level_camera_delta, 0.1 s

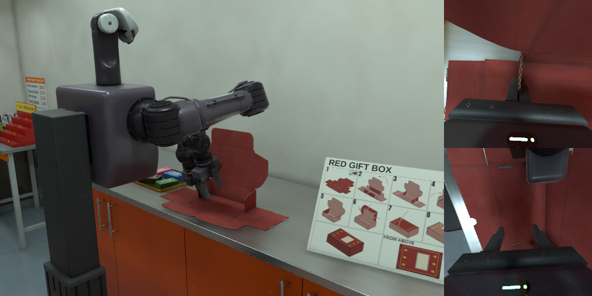R -45 532 1513, 22 95 24, 64 -33 69, 60. L -94 603 1668, 27 92 28, 73 0 -69, 3. Base. Camera 620, -1 24 97, 100 2 0

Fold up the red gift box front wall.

R489482488487500512500 L497516499501502500498 B500500500
